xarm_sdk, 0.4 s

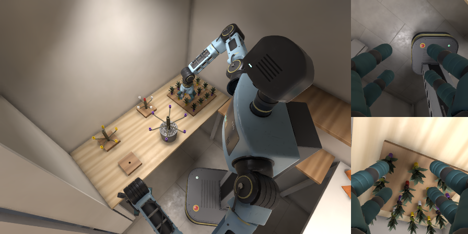R 289 -452 195, -2 -6 -100, 96 -29 0, 46, tips 18 -31 131, 19 31 131, -19 31 131, -19 -31 131. L 431 244 294, 0 0 -100, 0 -100 0, 39, tips 19 27 131, 19 -28 131, -19 -28 131, -19 28 131. Base. Camera 289 386 1201, 5 -55 -83, -99 -10 1
right.set_servo_cartesian([289.1, -452.1, 194.7, -180.0, 3.8, 72.9])
right.set_gripper_position(348)
right.move_thumb(18.5, -30.9, 130.9)
right.move_index(18.6, 31.0, 130.9)
right.move_middle(-18.6, 30.6, 131.0)
right.move_ring(-18.6, -30.6, 130.9)
left.set_servo_cartesian([430.7, 243.7, 294.2, 180.0, 0.1, 0.0])
left.set_gripper_position(295)
left.move_thumb(18.6, 27.5, 131.2)
left.move_index(18.6, -27.5, 130.9)
left.move_middle(-18.6, -27.5, 130.9)
left.move_ring(-18.6, 27.6, 131.2)
base.move(0.0, 0.0, 0.0)

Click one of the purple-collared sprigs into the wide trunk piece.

right.set_servo_cartesian([235.3, -547.1, 158.5, -179.9, 21.2, 73.0])
right.set_gripper_position(351)
right.move_thumb(18.5, -30.6, 130.7)
right.move_index(18.6, 31.0, 131.0)
right.move_middle(-18.6, 30.9, 130.6)
right.move_ring(-18.6, -30.8, 130.6)
left.set_servo_cartesian([430.6, 243.7, 294.2, 180.0, 0.0, 0.0])
left.set_gripper_position(298)
left.move_thumb(18.6, 27.9, 131.3)
left.move_index(18.6, -27.7, 131.7)
left.move_middle(-18.6, -27.7, 131.7)
left.move_ring(-18.6, 27.6, 131.5)
